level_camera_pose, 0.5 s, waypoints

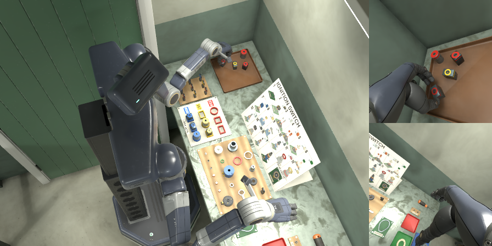R 271 1393 339, 0 100 0, 96 0 29, 96, tips 15 -12 123, 21 106 124, 4 106 125, -13 107 122, -28 104 102. L 167 1782 1232, 0 100 0, -64 0 -77, 39, tips 15 -20 124, 24 -74 125, 6 -74 126, -10 -40 66, -22 -39 60. Base. Camera 1838, -2 90 44, 100 2 0
R568848335500600500596500529096t500500500i500500500m500500500r500500500l500500500 L542946558500600500436500423039t500500500i500500500m500500500r500500500l500500500 B500500500

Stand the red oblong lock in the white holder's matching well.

L542950558500600500436500423042t500502500i500499500m500499500
